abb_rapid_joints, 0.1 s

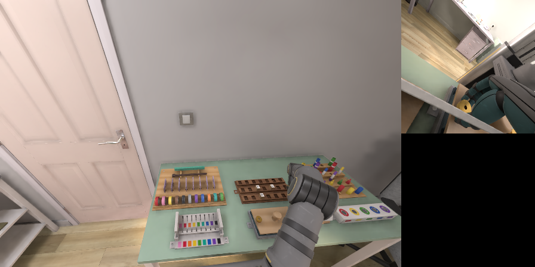R joints 46 48 6 78 162 -90 -18, 314 -309 61, 0 0 -100, -95 31 0, 20, tips 12 22 105, 18 55 105, 3 55 105. Torso joints 510. Base. Camera 29 150 724, 84 -8 -53, -9 -100 0
MoveAbsJ [46.4,47.9,5.7,77.7,161.9,-89.9,-17.6], vmax, fine, tool0;
g_MoveTo 20.2;
Set_thumb [11.6,22.0,104.9];
Set_index [18.2,55.1,105.5];
Set_middle [3.1,54.6,105.3];
Set_torso [509.6];
Set_base [0.0,0.0,0.0];

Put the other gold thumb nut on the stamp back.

MoveAbsJ [47.9,47.8,8.3,78.3,159.8,-89.8,-17.3], vmax, fine, tool0;
g_MoveTo 21.9;
Set_thumb [11.5,21.0,104.9];
Set_index [18.2,56.6,105.4];
Set_middle [3.1,56.2,105.4];
Set_base [0.0,0.1,0.0];
